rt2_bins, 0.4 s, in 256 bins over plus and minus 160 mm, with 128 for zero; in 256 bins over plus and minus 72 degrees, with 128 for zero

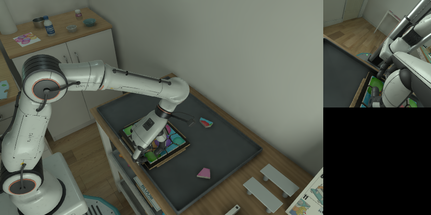R 465 -124 23, 0 0 -100, -100 3 0, 18, tips 24 39 154, 25 93 157, 9 64 89, -15 61 80, -31 59 72. Base. Camera 194 -623 807, 41 61 -68, 82 -58 -3

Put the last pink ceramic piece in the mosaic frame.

0 131 124 141 128 128 130 215 128 127 128 128 130 128 128 127 134 129 127 132 127 128 131 128 128 128
